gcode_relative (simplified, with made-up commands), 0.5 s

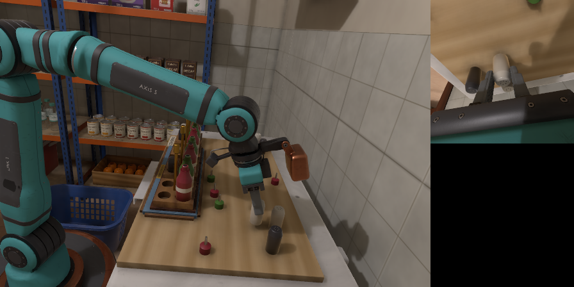R 723 -104 86, 32 0 -95, 0 100 0, 30. Camera 603 -657 472, 0 92 -39, 99 4 9

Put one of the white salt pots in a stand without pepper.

G91 G1 X-95.6 Y41.7 Z99.7 A0.0 B-0.1 C-7.6 S22.6
